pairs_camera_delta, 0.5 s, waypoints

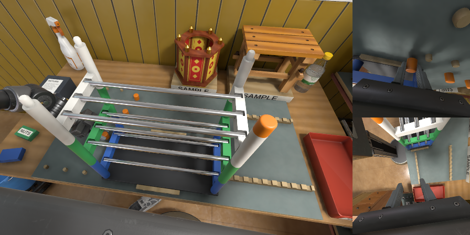R 338 -42 270, -15 66 74, 7 -74 67, 44. L -324 75 763, 60 53 60, 14 -81 58, 26. Base. Head 9 54. Camera 716, 0 -58 -81

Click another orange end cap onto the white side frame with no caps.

R: position x=+0 y=+0 z=-1 | L: position x=+1 y=-114 z=-159 rotation rx=+0.1 ry=-0.1 rz=+0.0 grip=-26
